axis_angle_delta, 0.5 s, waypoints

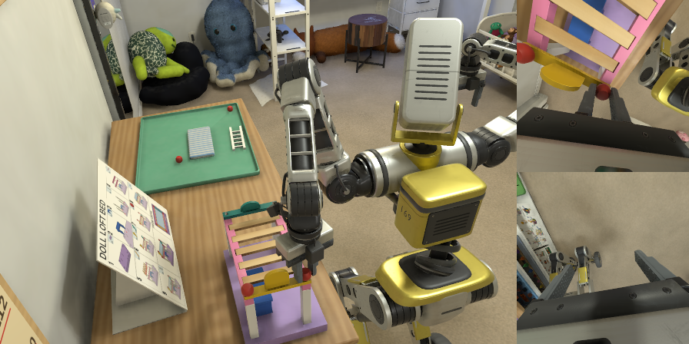R 320 -338 220, 0 0 -100, 0 -100 0, 110. L -168 390 206, 0 0 -100, 26 -97 0, 25. Base. Camera -711 583 913, 79 -16 -60, -26 -96 -8

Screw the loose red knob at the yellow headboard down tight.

left position: 0.0 0.0 0.0; rotation: 0.00 -0.01 1.00 11.2; gripper: 4.0
base: 0.0 0.0 0.0
